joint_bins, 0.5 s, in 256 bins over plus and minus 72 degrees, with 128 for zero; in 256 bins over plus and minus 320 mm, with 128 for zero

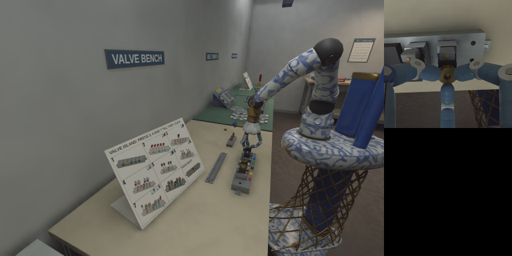R joints -46 41 -58 129 57 42 100, 410 -19 98, 0 0 -100, -90 -44 0, 19, tips 0 -19 132, 15 8 132, -14 8 132. Torso joints 594. Base. Camera 834 800 565, -12 -92 -38, -99 13 1

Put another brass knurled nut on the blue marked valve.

118 144 112 127 143 143 230 7 128 128 128 128 128 128 128 128 128 128 128 128 128
